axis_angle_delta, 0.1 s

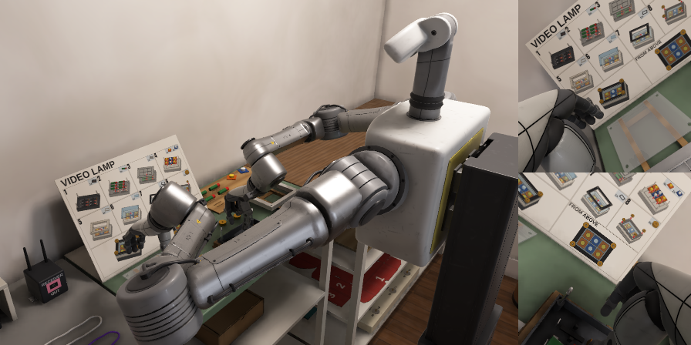R 547 30 60, 0 0 -100, 100 -2 0, 20, tips 14 25 134, 16 76 136, 7 47 81, -11 43 71. L 537 351 124, 0 0 -100, -100 0 0, 104, tips 8 17 129, 25 -119 131, 6 -119 132, -11 -120 128. Base. Camera -246 914 830, 56 -70 -45, -78 -63 1

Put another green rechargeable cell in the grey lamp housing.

right position: 6.0 -3.4 0.5; rotation: -0.09 0.13 0.99 0.5; gripper: 2.0; thumb: 0.0 0.1 0.0; index: 0.0 0.1 0.0; middle: 0.0 0.0 -0.1; ring: 0.0 0.0 0.0
left position: 0.0 0.0 0.0; rotation: 0.96 -0.29 0.00 0.1; thumb: 0.0 0.0 0.0; index: 0.0 0.0 -0.1; middle: 0.0 0.0 0.0; ring: 0.0 0.0 0.0
base: 0.0 0.0 0.0
